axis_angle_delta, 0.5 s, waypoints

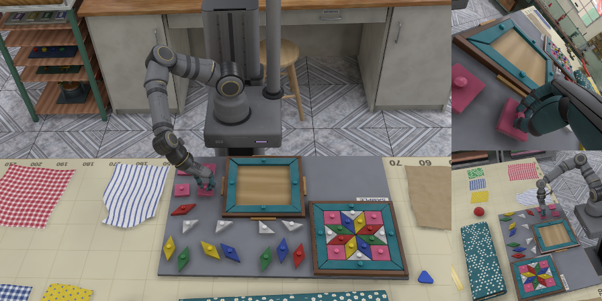R 427 -70 41, 0 0 -100, 23 97 0, 8, tips 12 29 105, 20 49 105, 5 50 105. Base. Camera 1477 152 1270, -70 -9 -71, -6 100 -7

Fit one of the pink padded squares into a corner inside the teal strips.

position: -2.2 6.5 3.9; rotation: -0.08 -0.09 -0.99 0.6; gripper: 0.0; thumb: 0.1 0.5 -0.2; index: -0.1 -0.3 -0.1; middle: 0.0 -0.1 -0.1
base: 0.0 0.0 0.0
